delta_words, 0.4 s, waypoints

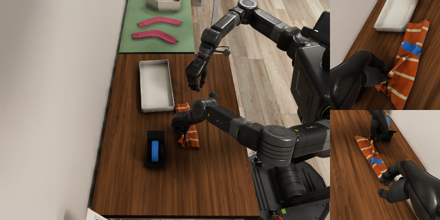R 140 984 1042, 10 99 -10, -73 0 -68, 13, tips 15 33 125, 23 61 126, 6 61 125, -10 40 66, -22 39 60. L 67 1034 827, 7 100 -5, 84 -9 -54, 0, tips 14 -43 125, 26 -50 126, 5 -54 126, -10 -42 57, -22 -41 52. Base. Camera 1078, -1 74 68, 100 1 0

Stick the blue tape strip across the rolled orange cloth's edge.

R right 0 open 1t500500500i500501500m500501500r500500499l500500500 L right 14 up 2 near 5 tipaway 7 ccw 9 tipleft 13t504473489i495511496m500514493r499499499l500500500 B500500500
